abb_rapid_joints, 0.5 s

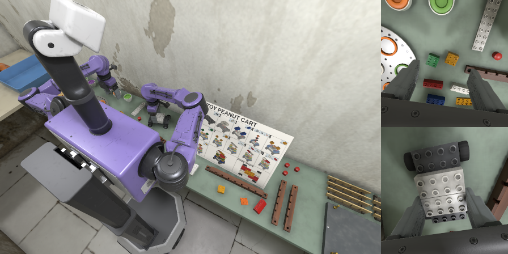R joints 91 -12 69 73 -59 -83 -5, 413 149 49, 1 -1 -100, -92 -39 0, 63. L joints 143 108 40 127 -57 -125 -109, 356 414 151, 0 -1 -100, 4 -100 1, 78. Torso joints 761. Base. Camera -94 -416 896, 51 33 -79, 53 -85 0
T_ROB_R: MoveAbsJ [90.9,-11.9,68.7,73.2,-59.1,-83.1,-5.4], vmax, fine, tool0;
T_ROB_R: g_MoveTo 62.6;
T_ROB_L: MoveAbsJ [143.3,108.4,40.1,127.3,-56.6,-124.8,-109.3], vmax, fine, tool0;
T_ROB_L: g_MoveTo 78.0;
Set_torso [761.2];
Set_base [0.0,0.0,0.0];

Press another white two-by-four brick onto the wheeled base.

T_ROB_R: MoveAbsJ [90.8,-11.8,68.5,73.4,-59.4,-82.9,-5.4], vmax, fine, tool0;
T_ROB_R: g_MoveTo 74.3;
T_ROB_L: MoveAbsJ [143.3,108.5,40.2,127.3,-56.6,-124.9,-109.3], vmax, fine, tool0;
Set_base [-0.1,0.0,0.0];
